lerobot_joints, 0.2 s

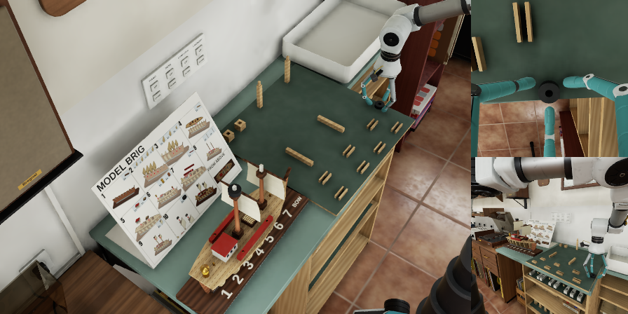R joints 80 104 -112 89 -87 57 -137, 259 -638 844, 0 0 -100, 52 -86 0, 46, tips 0 -30 199, 26 14 199, -25 15 199. Torso joints 439. Base. Camera 366 709 2112, 19 -62 -76, -97 -23 -6
{"j1.pos": 79.5, "j2.pos": 103.8, "j3.pos": -112.0, "j4.pos": 89.4, "j5.pos": -86.8, "j6.pos": 57.2, "j7.pos": -136.9, "grip.pos": 26, "thumb_x.pos": 0.0, "thumb_y.pos": -29.6, "thumb_z.pos": 199.1, "index_x.pos": 25.6, "index_y.pos": 14.4, "index_z.pos": 199.0, "middle_x.pos": -25.4, "middle_y.pos": 15.1, "middle_z.pos": 199.1, "t1.pos": 439.2, "forward.pos": 0.0, "left.pos": 0.0, "turn_left.pos": 0.0}

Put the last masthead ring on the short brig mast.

{"j1.pos": 79.3, "j2.pos": 103.5, "j3.pos": -112.4, "j4.pos": 89.2, "j5.pos": -86.7, "j6.pos": 56.6, "j7.pos": -136.8, "grip.pos": 26, "thumb_x.pos": 0.0, "thumb_y.pos": -29.7, "thumb_z.pos": 199.0, "index_x.pos": 25.7, "index_y.pos": 14.3, "index_z.pos": 198.9, "middle_x.pos": -25.5, "middle_y.pos": 15.2, "middle_z.pos": 199.1, "t1.pos": 439.2, "forward.pos": 0.0, "left.pos": 0.0, "turn_left.pos": 0.0}
